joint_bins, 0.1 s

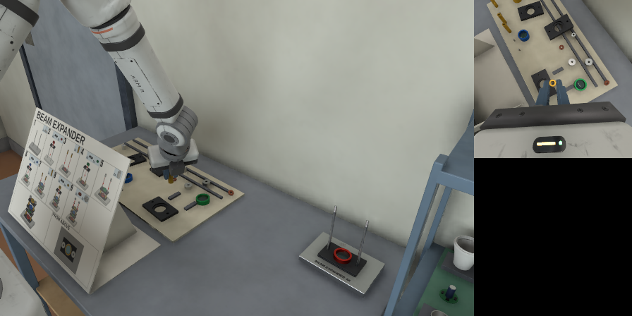R joints 3 35 119 69 32 -129, 566 83 127, 22 48 -85, 90 -43 -1, 13. Torso joints 558. Base. Camera 93 -557 629, 65 57 -51, 66 -75 0

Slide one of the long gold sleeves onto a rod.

136 127 127 128 126 131 0 128 128 128 128
